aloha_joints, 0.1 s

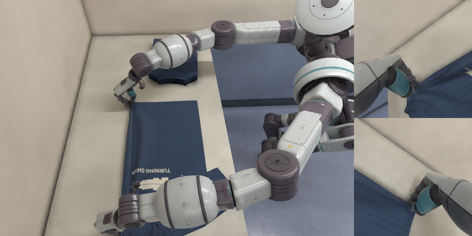R joints 122 -11 -86 39 68 -65 35, 944 279 33, -12 -4 -99, 94 31 -13, 0, tips 21 45 154, 30 63 155, 7 61 154. L joints -33 110 49 53 110 -49 -5, 755 854 30, -13 -4 -99, -94 -31 14, 0, tips 21 -44 154, 30 -63 155, 6 -62 155. Torso joints 291. Base. Camera 475 1052 1049, 16 -59 -79, -96 -27 0
[-0.572, 1.913, 0.857, 0.925, 1.927, -0.861, -0.085, 0.00, 0.021, -0.044, 0.154, 0.030, -0.063, 0.155, 0.006, -0.062, 0.155, 2.129, -0.193, -1.505, 0.684, 1.183, -1.138, 0.617, 0.00, 0.021, 0.045, 0.154, 0.030, 0.063, 0.155, 0.007, 0.061, 0.154, 0.291, 0.000, 0.000, 0.000]

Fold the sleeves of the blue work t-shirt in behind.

[-0.597, 1.934, 0.867, 0.887, 1.956, -0.860, -0.109, 0.00, 0.026, -0.080, 0.139, 0.028, -0.039, 0.144, 0.007, -0.051, 0.149, 2.128, -0.207, -1.501, 0.651, 1.186, -1.132, 0.598, 0.00, 0.025, 0.078, 0.140, 0.029, 0.039, 0.144, 0.007, 0.052, 0.149, 0.291, 0.000, 0.000, 0.000]
